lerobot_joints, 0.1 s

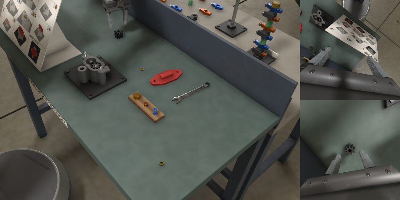R joints 85 11 -124 47 -60 19 74, 655 -233 72, 0 0 -100, -86 51 0, 56. L joints 147 -7 -130 98 -33 50 -160, 457 -8 447, 0 0 -100, 0 100 0, 110. Torso joints 855. Base. Camera -300 -933 803, 61 34 -72, 50 -86 2
{"right_j1.pos": 85.4, "right_j2.pos": 10.6, "right_j3.pos": -123.8, "right_j4.pos": 47.4, "right_j5.pos": -59.9, "right_j6.pos": 19.1, "right_j7.pos": 74.1, "right_grip.pos": 51, "left_j1.pos": 147.5, "left_j2.pos": -6.8, "left_j3.pos": -129.7, "left_j4.pos": 97.9, "left_j5.pos": -33.3, "left_j6.pos": 50.5, "left_j7.pos": -159.5, "left_grip.pos": 100, "t1.pos": 855.1, "forward.pos": 0.0, "left.pos": 0.0, "turn_left.pos": 0.0}

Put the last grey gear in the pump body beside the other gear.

{"right_j1.pos": 85.0, "right_j2.pos": 10.4, "right_j3.pos": -124.0, "right_j4.pos": 46.8, "right_j5.pos": -59.6, "right_j6.pos": 19.3, "right_j7.pos": 73.9, "right_grip.pos": 51, "left_j1.pos": 147.5, "left_j2.pos": -6.8, "left_j3.pos": -129.7, "left_j4.pos": 97.9, "left_j5.pos": -33.3, "left_j6.pos": 50.5, "left_j7.pos": -159.5, "left_grip.pos": 100, "t1.pos": 855.0, "forward.pos": 0.1, "left.pos": 0.0, "turn_left.pos": 0.0}
